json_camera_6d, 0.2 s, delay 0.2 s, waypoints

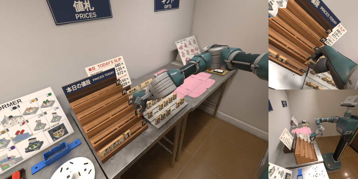R 30 100 610, 3 79 61, -64 -45 62, 3, tips 15 38 124, 24 56 125, 6 56 125, -10 41 57, -22 41 51. Base. Camera 519, -9 -84 -54
{"arm": {"position": [0.030, 0.100, 0.610], "rotation": [-0.766, 0.411, -0.495, -0.642, -0.447, 0.623], "gripper": 0.003, "thumb": [0.015, 0.038, 0.124], "index": [0.024, 0.056, 0.125], "middle": [0.006, 0.056, 0.125], "ring": [-0.010, 0.041, 0.057], "little": [-0.022, 0.041, 0.051]}, "base": [0.000, 0.000, 0.000]}

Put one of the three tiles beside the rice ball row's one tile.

{"arm": {"position": [-0.006, 0.179, 0.596], "rotation": [-0.766, 0.411, -0.494, -0.642, -0.446, 0.624], "gripper": 0.000, "thumb": [0.016, 0.053, 0.119], "index": [0.022, 0.050, 0.122], "middle": [0.005, 0.048, 0.121], "ring": [-0.010, 0.042, 0.056], "little": [-0.021, 0.041, 0.051]}, "base": [0.000, 0.000, -0.001]}
